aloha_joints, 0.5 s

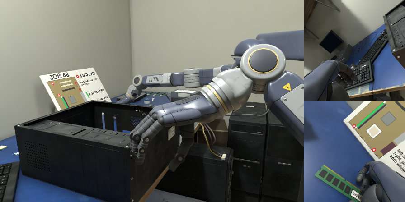R joints 70 81 -88 20 111 -53 -44, 485 -727 2, 0 0 -100, 96 -27 0, 26, tips 16 18 106, 16 75 107, 6 44 74, -10 40 66, -21 39 60. L joints 41 67 -55 117 38 -90 33, 522 139 205, 34 1 -94, -91 26 -33, 47, tips 15 -16 124, 21 -78 125, 4 -77 126, -13 -78 122, -28 -80 109. Torso joints 538. Base. Camera 628 526 411, -24 -94 -24, -97 25 -2
[0.712, 1.161, -0.967, 2.051, 0.661, -1.566, 0.569, 0.49, 0.015, -0.016, 0.124, 0.021, -0.078, 0.125, 0.004, -0.077, 0.126, -0.013, -0.078, 0.122, -0.028, -0.080, 0.109, 1.225, 1.413, -1.541, 0.348, 1.933, -0.924, -0.773, 0.27, 0.016, 0.018, 0.106, 0.016, 0.075, 0.107, 0.006, 0.044, 0.074, -0.010, 0.040, 0.066, -0.021, 0.039, 0.060, 0.538, 0.000, 0.000, 0.000]

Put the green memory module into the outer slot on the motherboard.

[0.710, 1.162, -0.967, 2.048, 0.661, -1.565, 0.569, 0.49, 0.015, -0.016, 0.124, 0.021, -0.078, 0.125, 0.004, -0.077, 0.126, -0.013, -0.077, 0.122, -0.028, -0.079, 0.109, 1.223, 1.403, -1.539, 0.350, 1.927, -0.910, -0.775, 0.27, 0.016, 0.018, 0.106, 0.016, 0.075, 0.107, 0.006, 0.044, 0.074, -0.010, 0.040, 0.066, -0.021, 0.039, 0.060, 0.538, 0.000, 0.000, 0.000]
